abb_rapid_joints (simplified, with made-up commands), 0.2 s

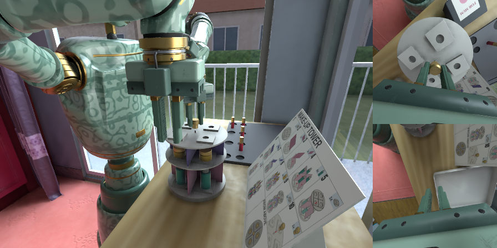R joints 129 48 -115 81 -107 114 -112, 532 -338 330, -1 0 -100, 97 23 -1, 17. L joints 127 -2 -117 87 146 -79 59, 442 -52 238, 0 0 -100, 62 79 1, 27. Torso joints 322. Base. Camera 704 -593 469, -45 82 -37, 88 47 -4
T_ROB_R: MoveAbsJ [129.0,47.8,-114.7,81.1,-107.0,114.0,-111.5], v10, fine, tool0;
T_ROB_R: g_MoveTo 16.8;
T_ROB_L: MoveAbsJ [126.6,-2.4,-117.4,86.5,145.8,-79.4,59.1], v10, fine, tool0;
T_ROB_L: g_MoveTo 27.3;
Set_torso [322.0];
Set_base [0.0,0.0,0.0];

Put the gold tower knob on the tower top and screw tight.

T_ROB_R: MoveAbsJ [128.9,47.8,-114.7,81.0,-106.9,113.9,-111.5], v10, fine, tool0;
T_ROB_L: MoveAbsJ [126.1,-2.2,-117.4,86.6,145.3,-79.4,59.1], v10, fine, tool0;
T_ROB_L: g_MoveTo 24.4;
Set_torso [323.1];
Set_base [0.0,-0.2,0.0];
